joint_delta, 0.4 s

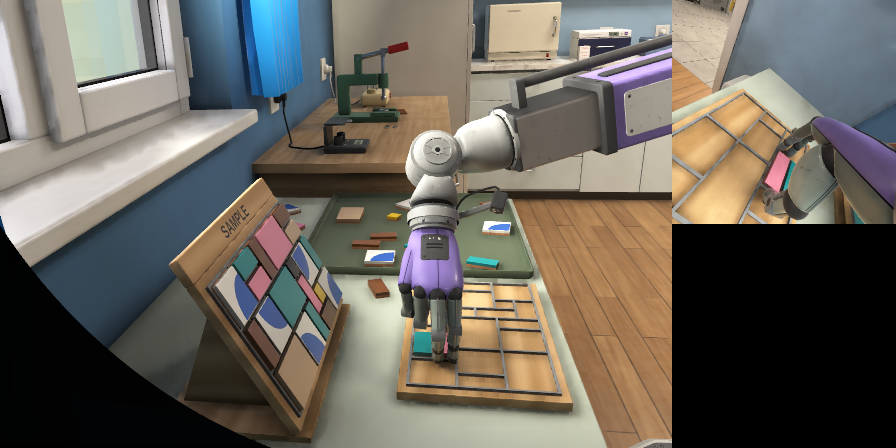R joints -15 78 99 37 -70 -81, 588 263 812, -1 0 -100, 7 100 0, 55, tips 15 12 122, 24 83 123, 6 83 123, -8 31 76, -18 31 68. Torso joints 630. Base. Camera 654 938 1205, 9 -94 -33, -100 -8 -4

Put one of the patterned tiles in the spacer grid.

R512520491492500536499t500500500i500500500m500500500r500500501l500501503
